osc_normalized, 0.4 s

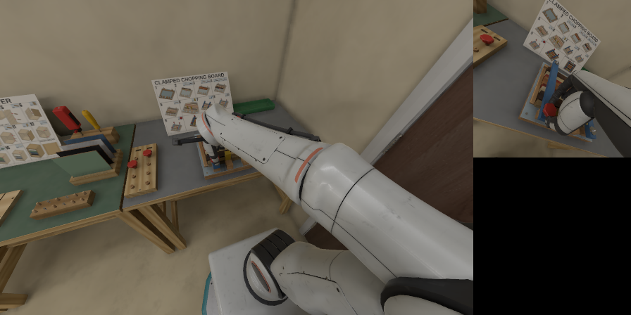R 477 69 109, 1 1 -100, 99 -17 1, 15, tips 14 41 176, 24 92 177, 9 64 88, -14 60 79, -31 60 72. Base. Head -19 47. Camera 16 130 595, 65 -22 -73, -33 -94 0

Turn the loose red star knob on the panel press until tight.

[0.000, 0.003, -0.001, 0.005, -0.005, -0.395, 1.00, 0.016, 0.031, -0.017, 0.005, -0.026, -0.019, 0.000, 0.000, 0.000, 0.000, 0.000, 0.000, 0.000, 0.000, 0.000, 0.000, 0.000, 0.000, 0.000, 0.000]
